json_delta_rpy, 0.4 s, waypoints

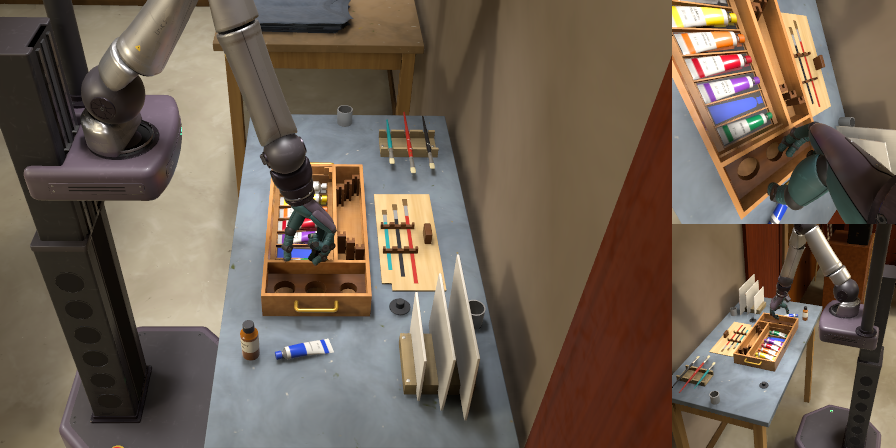R 416 -157 110, -28 -41 -87, 83 35 -43, 47, tips 15 16 124, 24 78 126, 6 78 125, -10 40 66, -22 39 59. Base. Camera 446 -1165 1108, 3 74 -67, 100 -2 2

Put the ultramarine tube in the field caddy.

{"arm": {"position": {"x": -3.0, "y": -64.4, "z": 1.9}, "rotation": {"roll": 8.0, "pitch": -4.4, "yaw": -39.0}, "thumb": {"thumb_x": 0.1, "thumb_y": -0.2, "thumb_z": 0.0}, "index": {"index_x": 0.0, "index_y": 0.1, "index_z": 0.0}, "middle": {"middle_x": 0.0, "middle_y": 0.1, "middle_z": 0.0}, "ring": {"ring_x": 0.0, "ring_y": 0.0, "ring_z": 0.1}, "little": {"little_x": 0.2, "little_y": 0.0, "little_z": 0.1}}, "base": {"forward": -0.1, "left": 0.1, "turn_left": 0.0}}
